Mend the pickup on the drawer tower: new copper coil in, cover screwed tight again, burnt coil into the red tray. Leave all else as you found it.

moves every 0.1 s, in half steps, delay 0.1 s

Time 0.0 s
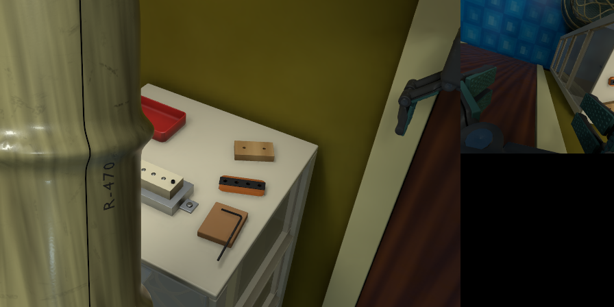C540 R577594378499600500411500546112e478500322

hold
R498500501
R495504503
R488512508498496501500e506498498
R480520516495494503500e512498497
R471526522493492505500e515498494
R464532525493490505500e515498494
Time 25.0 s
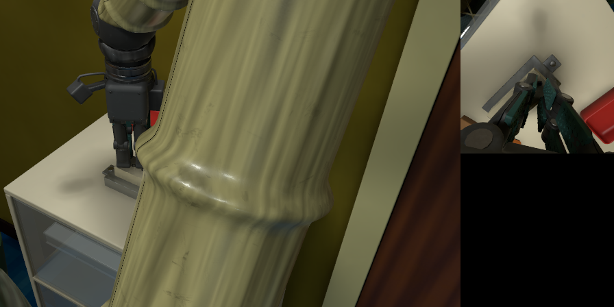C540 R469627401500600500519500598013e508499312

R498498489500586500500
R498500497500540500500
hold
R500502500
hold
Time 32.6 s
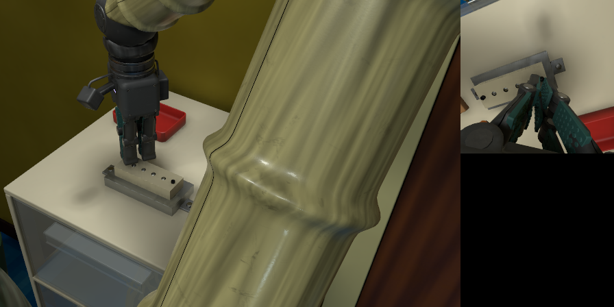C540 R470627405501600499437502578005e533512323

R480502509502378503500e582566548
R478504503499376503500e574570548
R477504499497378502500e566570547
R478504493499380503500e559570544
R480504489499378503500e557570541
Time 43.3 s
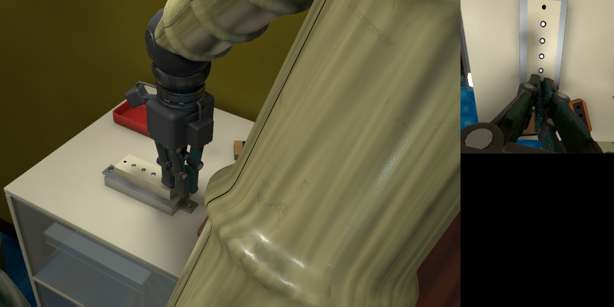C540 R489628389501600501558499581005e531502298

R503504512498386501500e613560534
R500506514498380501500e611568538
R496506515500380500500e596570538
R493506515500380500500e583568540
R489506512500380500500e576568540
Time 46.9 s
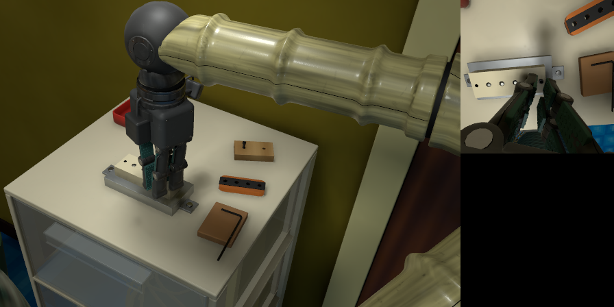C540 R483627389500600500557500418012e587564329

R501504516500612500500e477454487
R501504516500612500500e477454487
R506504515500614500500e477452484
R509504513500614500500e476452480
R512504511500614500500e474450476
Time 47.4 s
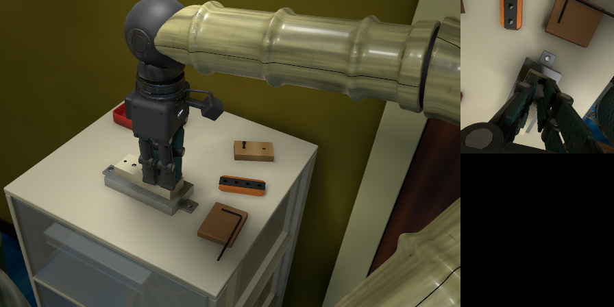C540 R483627393500600500449500414013e579548324

R514504510500614500500e473450475
R515504507500616500500e469448473
R513504505500618500500e467446469
R516504501500616500500e464446469
R515502497500616500500e462444466
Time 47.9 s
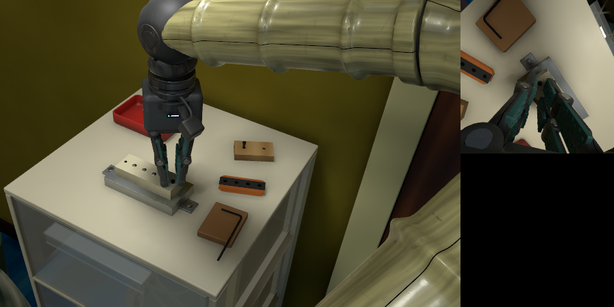C540 R486627395500600500400500493013e572537318

R514502493500618500500e456442464
R513502491500618500500e448438463
R512502489499616498500e441438463
R508502487499618498500e429436464
R504502488502618499500e419434463
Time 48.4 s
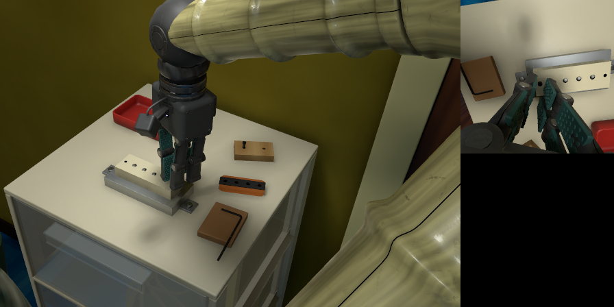C540 R489627393500600500457500590013e556518306

R503502486502618499500e411434466
R497504485500618500500e399436470
R493504486500616500500e390440474
R492504491500590500487e408456483
R495504496500546500500e449480493
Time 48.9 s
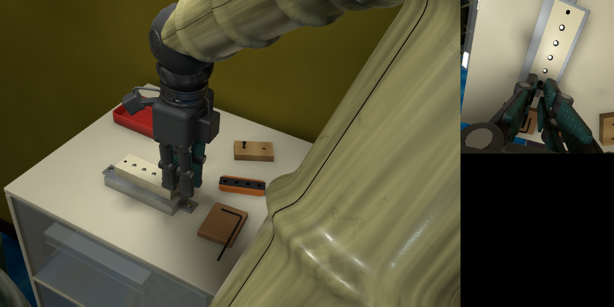C540 R489627389500600501559500581013e531502298

R500504500
hold
R502502503499472498500
R504502509499426498500e572534521
R505504514500392500500e605556530
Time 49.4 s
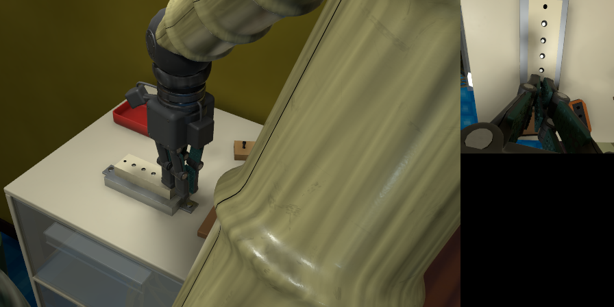C540 R489628389500600500557500582005e535504300

R503504515500382500500e609566535
R499504516500380500500e601568538
R496504515500380500500e589568538
R493504515501380502500e579570541
R489504512501378502500e570570539
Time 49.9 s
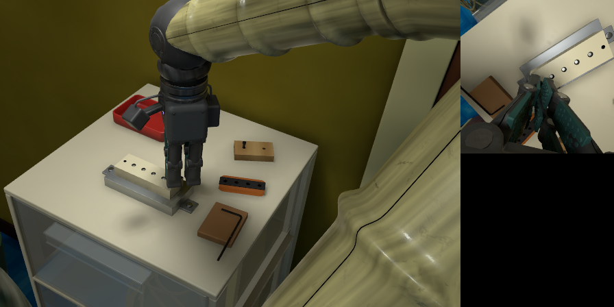C540 R489627393501600500455500590005e560521309

R487506509500378500500e562568540
R486506507500380500500e553566539
R483506504501380502500e549564537
R483506500501380502500e545564534
R483506497499380503500e543564534
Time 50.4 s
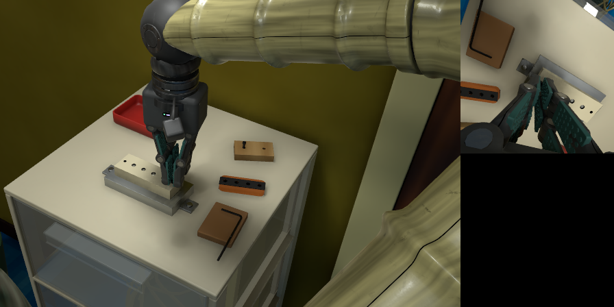C540 R487627395501600500401501512005e570534317

R484506494499380503500e538562530
R486506490499382503500e535560527
R488506489499384503500e536560524
R491506487499386503500e534560521
R494506485499386503500e532560519
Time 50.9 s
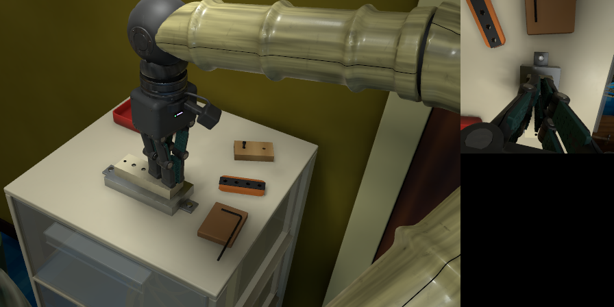C540 R483627393501600500452501412005e580551325

R497506485499386503500e531562517
R499506484499386503500e529560514
R501506484497386502500e528558512
R505506487497388502500e527558511
R507506488497390502500e526556509
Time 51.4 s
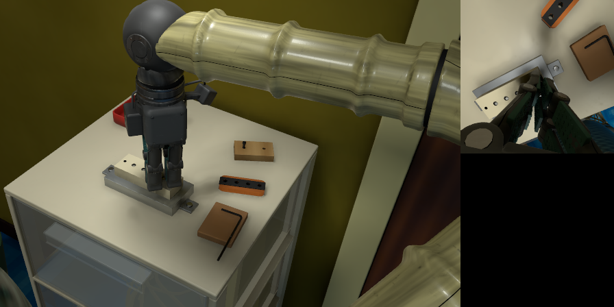C540 R483627389501600501551500414005e587564329

R508506490498390501500e526558509
R510506493498394501500e523556509
R507506495497426502500e516542506
R502506499497468502500
hold
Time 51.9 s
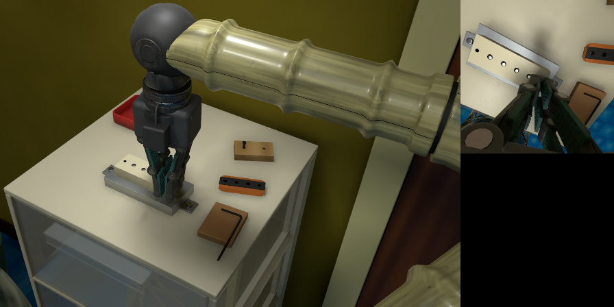C540 R485627388501600501597499475005e591573330

hold
R497506499498498501510
R497504499498504501507
R493504500498542501500
R491504504500582500500e489470495
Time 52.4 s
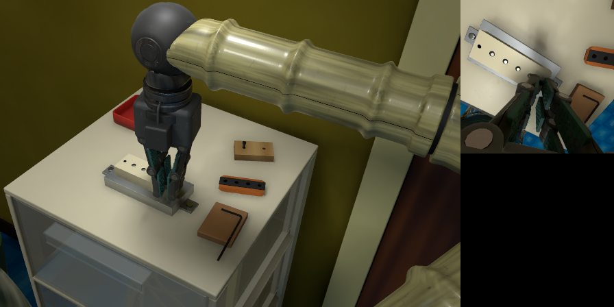C540 R485627388501600500596499472013e590571330

R491504508500602500500e487464495
R493502512501606502500e484460491
R496502515500610500500e482454491
R497502517500610500500e479454490
R500502517500612500500e478454489
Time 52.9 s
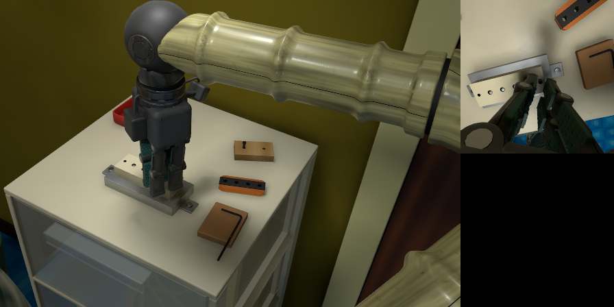C540 R482627390500600500533500406013e585560328

R503502515500612500500e477452484
R506502515500612500500e476452483
R507502514500612500500e476452480
R512502514500612500500e477452477
R514502510502614499500e474450476
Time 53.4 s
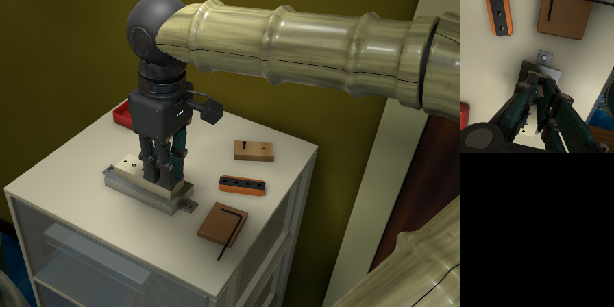C540 R483627393500600500444500417012e579549324

R513502505502616499500e472448473
R515502504500618500500e470446470
R514502503500618500500e463444467
R513502498500618500500e462444466
R515502494502618499500e458442463
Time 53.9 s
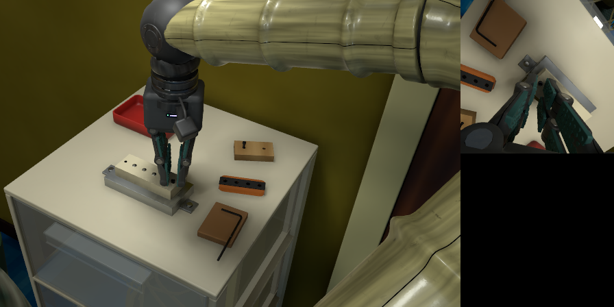C540 R487627395500600500402500521013e569532315

R514502493500618500500e451440463
R512502489500618500500e442438462
R509500489500616500500e434436463
R505502487500616500500e425434464
R500502486500616500500e414436467
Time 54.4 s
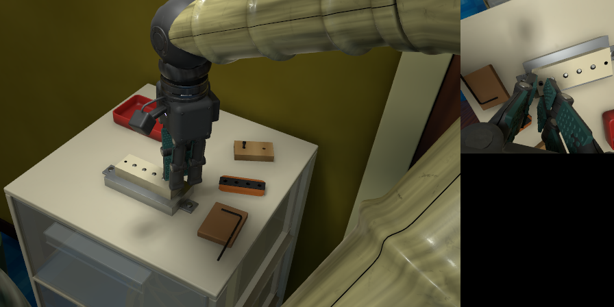C540 R490627392500600500474500596013e553515305

R497502485499618498500e404436469
R495502486499618498500e393438471
R495502489502600499487e405450478
R495502493502554499500e446474488
R497502499500516500500e480492499
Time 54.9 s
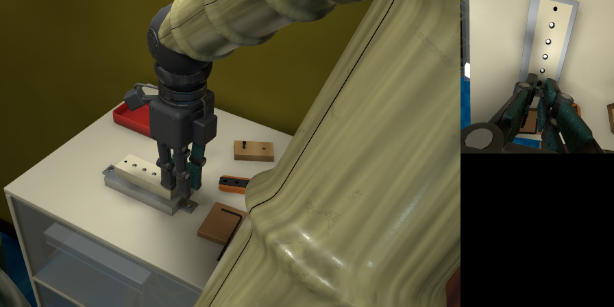C540 R489628389500600501566499575006e531502298

hold
R502502503500480500500
R504502509500436500500e565532516
R505502514500398500500e600554529
R503504515500382500500e609564535
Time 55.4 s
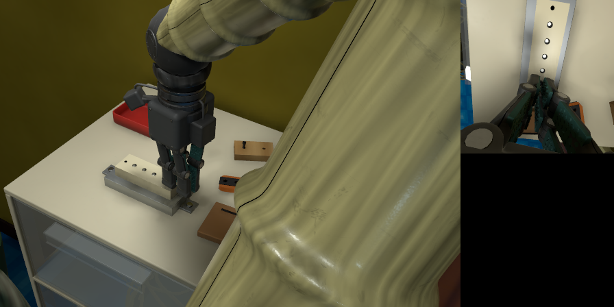C540 R490627389500600500543500590006e542508301

R499504516500382500500e598568537
R496504515500382500500e588570539
R493504515500380500500e579570541
R489504512501380502500e569568540
R487504509501378502500e560568539
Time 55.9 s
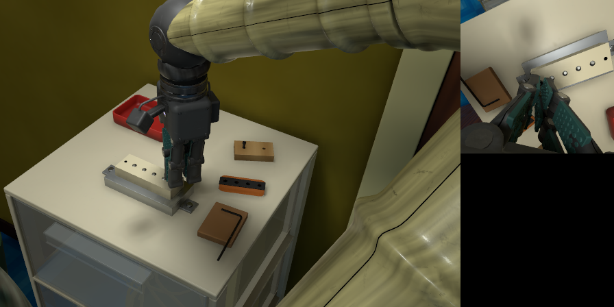C540 R489627393501600500450501586006e560521309

R486504507501378502500e555566538
R483504504500380500500e548564538
R483504500500382500500e542564537
R483506497499382503500e540562533
R485506493499380503500e538560530
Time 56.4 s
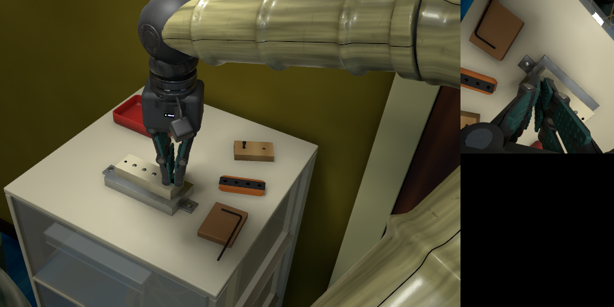C540 R486627395501600500401501484005e574540320

R486506490499382503500e535560527
R489506488498384501500e533560526
R491506487498384501500e531560525
R494506485499386503500e530558518
R497506485499388503500e530558516
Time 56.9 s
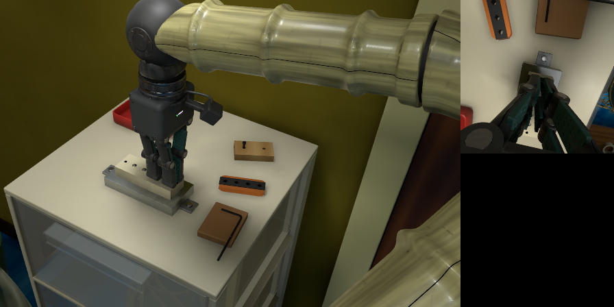C540 R483627393502600500458501409005e580551326

R499506484499386503500e529558514
R501506484498386501500e528558512
R505506487498388501500e527558511
R508506487497390502500e526558509
R510506490497392502500e523556509
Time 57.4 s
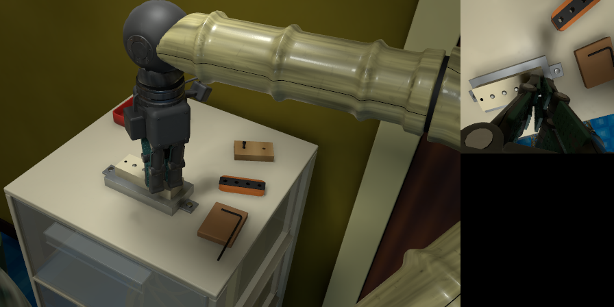C540 R483627389501600501564500423005e588567329

R512506492498392501500e521558510
R508506494498416501500
R503506498498460501500
hold
hold
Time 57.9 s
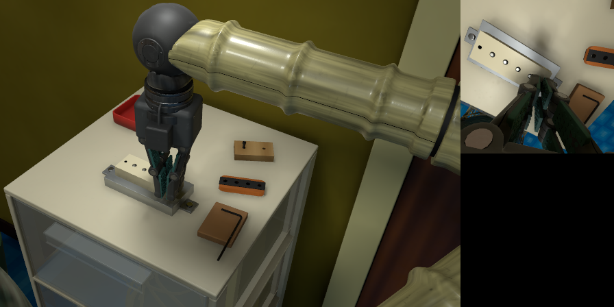C540 R486627388500600501598500478005e591574330

R499504498498498501510
R497504499498506501507
R494502502498542501500e493486500
R491502504498582501500
R490502510500604500500e482458495
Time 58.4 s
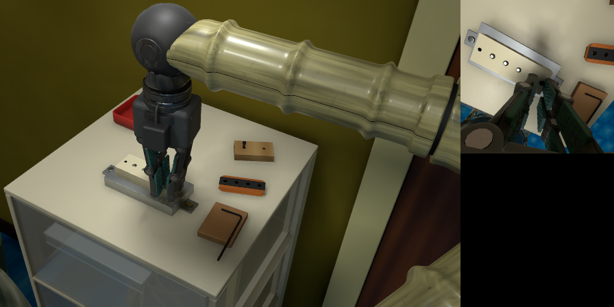C540 R484627388500600500591500458013e589570329

R491502511500606500500e481460496
R495502513500610500500e478454493
R496502515500610500500e479452490
R496502515500612500500e478452489
R501502516500612500500e478452486
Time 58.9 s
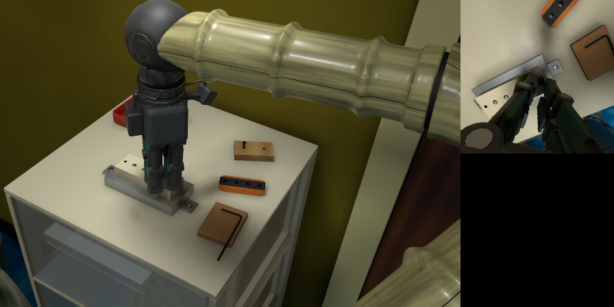C540 R482627391500600500513500401013e584558327

R506502515500612500500e476452483
R507502514500612500500e476452480
R509502513500612500500e475452478
R512502511500616500500e474450476
R513502505500618500500e474448472
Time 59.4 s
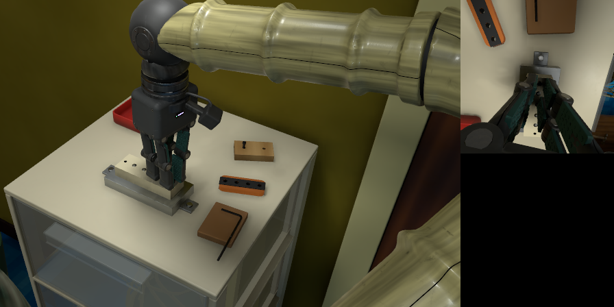C540 R484627395500600500421500439013e577544322

R515500504502618499500e470446470
R516500501500618500500e466446468
R515500497500616500500e463444464
R515500494500618500500e458440463
R512500492502616499500e451440463
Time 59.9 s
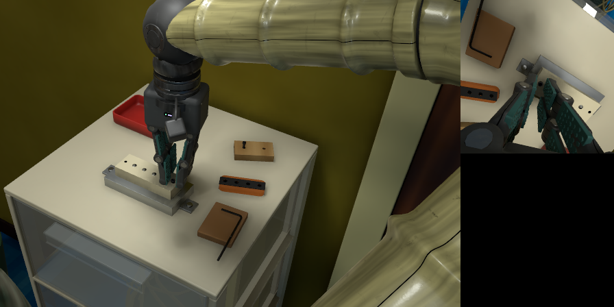C540 R488627395500600500409500542013e567529313

R509500489502616499500e444438464
R508500487500616500500e436436464
R505500487500618500500e427436465
R500500486500618500500e416436466
R497500485500618500500e405436468
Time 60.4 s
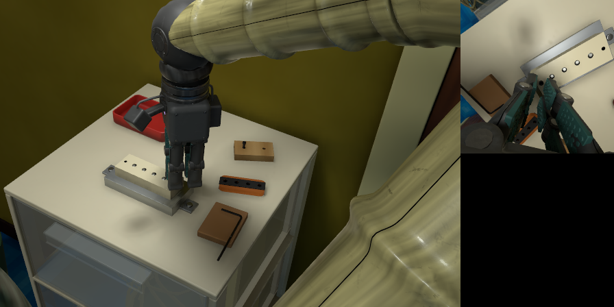C540 R490627392500600500484500599013e554516305

R494502487500616500500e395438470
R493502490500598500487e405450478
R495502496500554500500e446474488
R500502500500516500500
hold
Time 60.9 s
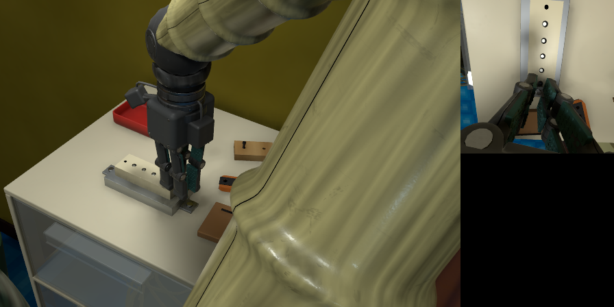C540 R489627389500600500567500574013e532502298

R500502500
hold
hold
hold
R502500503500482500500
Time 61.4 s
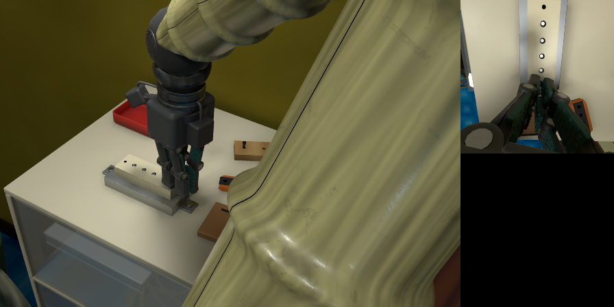C540 R489628389500600500568500574005e532502298

R505502507500436500500e563530518
R506502513500400500500e597552528
R503502515500384500500e606566534
R500502514500382500500e597570535
R496502515502382499500e584568537
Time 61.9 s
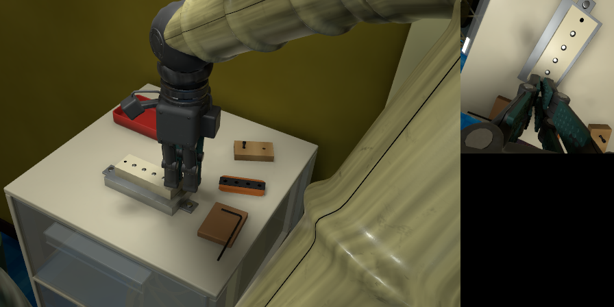C540 R490627391501600500500500600005e553515305

R493502515501382502500e575566538
R491502511501382502500e565566538
R487504509500382500500e558566538
R485504506500380500500e550566538
R485504503498382501500e545562537
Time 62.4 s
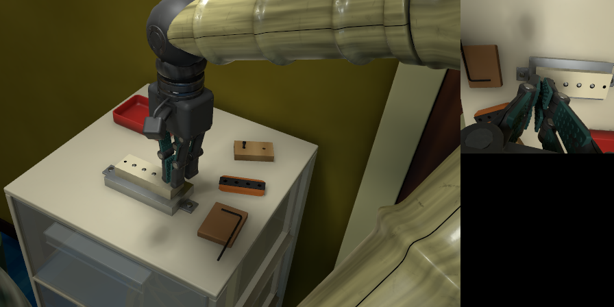C540 R488627395501600500411501546005e569532315

R483504500499382503500e541560535
R483504497499382503500e537560533
R485504493500382500500e535560530
R486504490500382500500e534558528
R489504488498384501500e531556525
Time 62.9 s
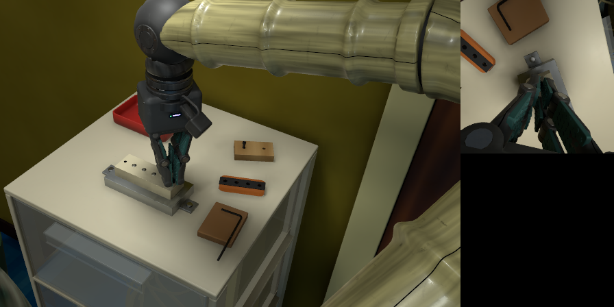C540 R484627395501600501418501443005e578547323

R491504487498386501500e529554521
R494504485498388501500e527554518
R497504485498388501500e527554515
R501504484498388501500e526556514
R504504485498388501500e527554511
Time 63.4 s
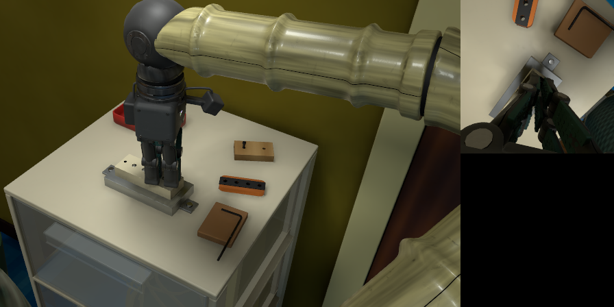C540 R482627391501600501509501400005e585560328

R505504487498390501500e524552510
R508504487498392501500e523552509
R510504490498392501500e521554510
R512504492498392501500e518552509
R509504496497420499500e513538508
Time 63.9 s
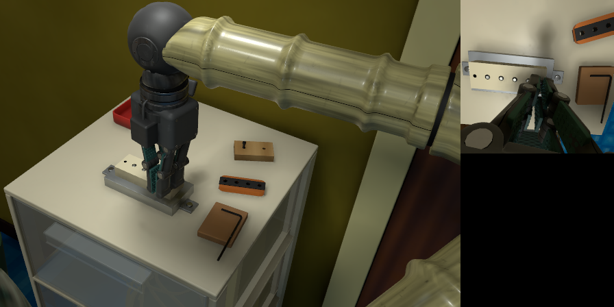C540 R485627388500600501589500453005e591573330

R503504498499462498500
R500504500500490500500
hold
R498504501498500501510
R498504501498500501507
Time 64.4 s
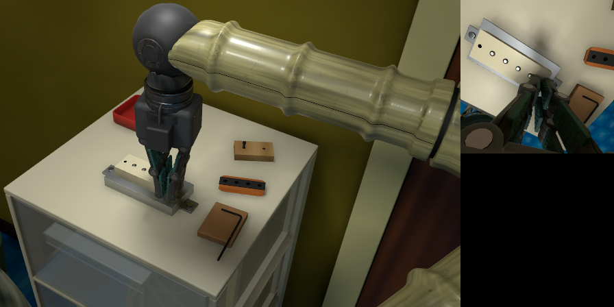C540 R486627388500600501598500479005e591575330

R497502499
R493502497500526500500
R485502496500566500500e488468496
R482500498500594500500e482460498
R483500507500604500500e479454497
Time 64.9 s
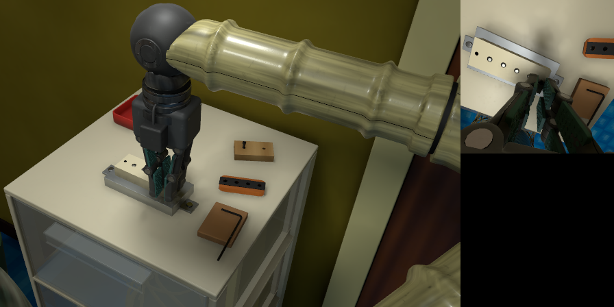C540 R484627387500600501586500449012e589570330

R487500513500606500500e476452497
R490500517500608500500e475450495
R495500521500612500500e475450493
R497500521500612500500e475450488
R502500521500612500500e475450485
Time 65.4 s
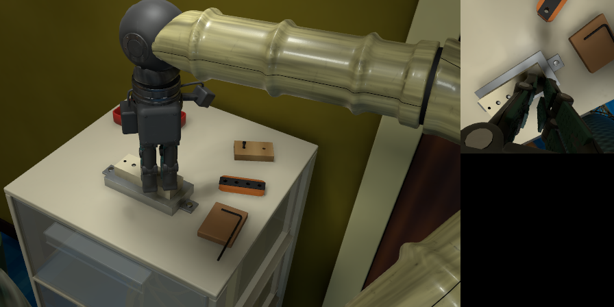C540 R481627391500600500503500400013e582556328

R506500520500614500500e476452483
R511500519500616500500e476450480
R515500514502618499500e476448475
R518500512502616499500e475448471
R520500508500616500500e473450468
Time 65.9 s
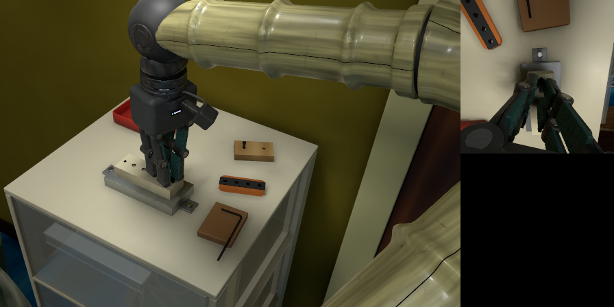C540 R483627396501600500414501449013e576543322

R522500504500618500500e471448464
R522500500500618500500e470446463
R520500494500618500500e464444462
R518500490502618499500e459442458
R515500487502616499500e452440458
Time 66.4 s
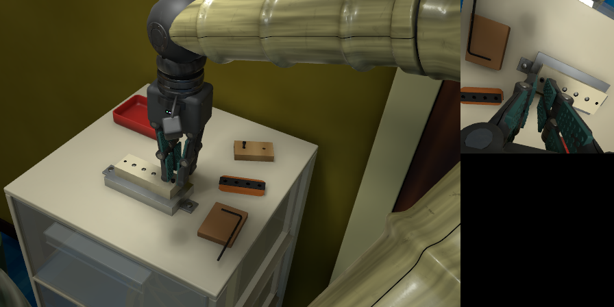C540 R489627396500600500410500544013e569531315

R513500484500616500500e445438458
R508500480500616500500e436436459
R503500479500618500500e424434460
R498500479500616500500e412434463
R495500482500616500500e401436466
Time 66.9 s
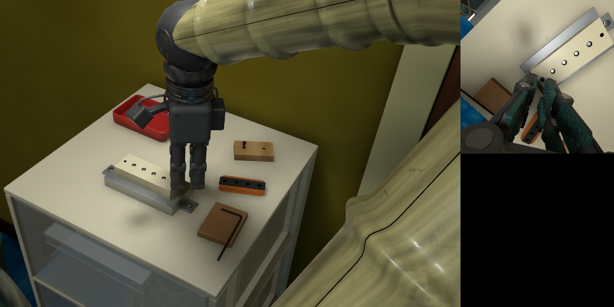C540 R491627391500600500498500600013e553515303

R490500482500610500487e398440471
R492500488500574500500e427462482
R497500495499530498500e471486496
R500502500
R501502502500494500500
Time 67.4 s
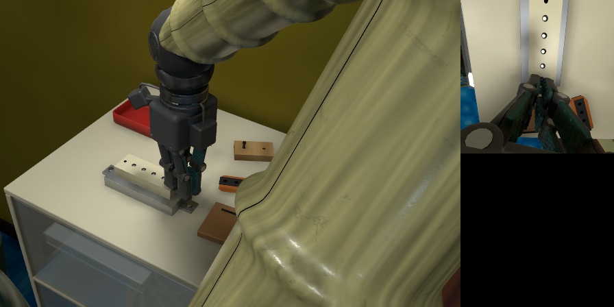C540 R490627388500600500568500573006e533503297

R506502508500452500500
R509502516500406500500e589548527
R506502520500384500500e609566535
R503502522500380500500e600572540
R497502521500378500500e587572542
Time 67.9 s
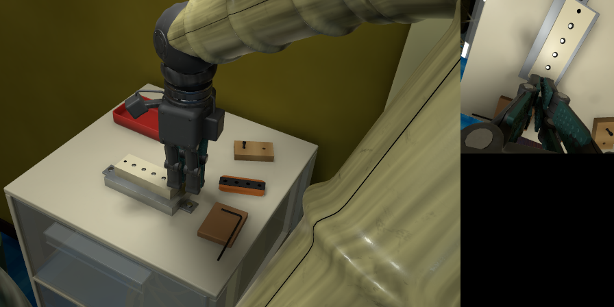C540 R491627391500600500508500600005e553515304

R493504522500378500500e575570543
R488504518501376502500e567570544
R484504516501376502500e559568544
R481504511501378502500e549564544
R478504507500378500500e544564543
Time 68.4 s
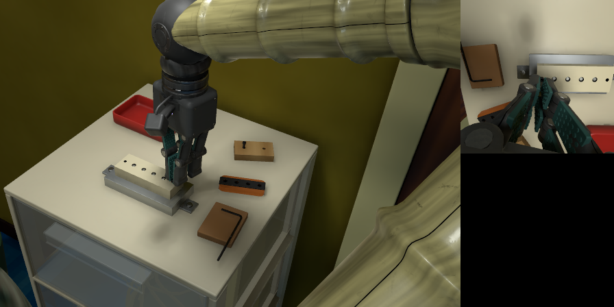C540 R489627396500600500414500551005e569532315

R477504501500378500500e540562541
R478504496501378502500e536560536
R480504492499380503500e534558532
R482504488499384503500e532558529
R484504484499384503500e531558525
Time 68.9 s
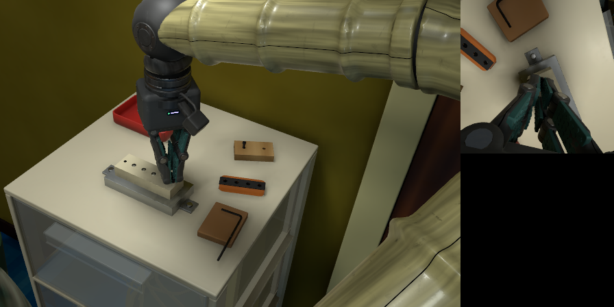C540 R483627396501600500416501446005e577546325

R488504482499384503500e529556521
R491504480498384501500e530558518
R495504479498384501500e530558516
R500504478498386501500e530556511
R504504478498386501500e530558508
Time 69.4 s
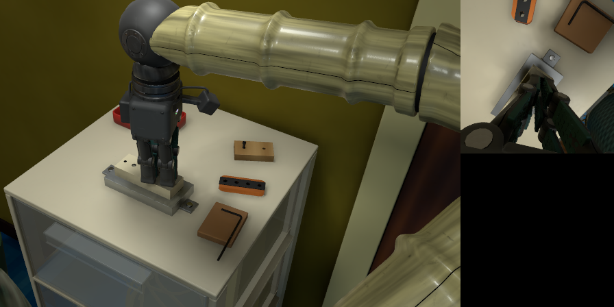C540 R481627391501600501506501400005e584559329

R508504480498388501500e529558507
R511504485498392501500e528556505
R513504487498394501500e525554505
R517504489498394501500e524556503
R517504493497396499500e522552504
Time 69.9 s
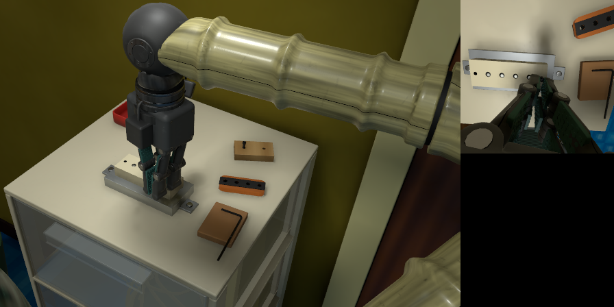C540 R484627387500600501587500451005e590573330

R512502497497428499500
R504500499498470501500
hold
R500500500500498500500
hold
